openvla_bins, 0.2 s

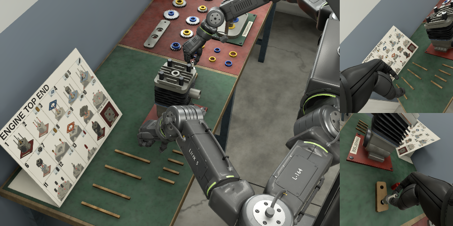R 87 -190 1657, -1 68 73, -88 34 -33, 1, tips 13 28 104, 13 47 105, 6 37 56, -9 34 50, -18 34 45. L -38 86 1130, 0 68 73, 79 45 -42, 14, tips 13 -20 105, 13 -58 106, 5 -36 62, -8 -34 56, -18 -33 50. Base. Camera 1954, 1 -68 -73

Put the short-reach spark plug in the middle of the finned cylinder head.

123 122 102 128 116 116 0 129 130 127 128 128 128 128 128 128 128 128 128 128 128 128 128 128 128 128 128 128 45 128 128 128 128 128 128 128 128 128 128 128 128 128 128 128 128 128 128
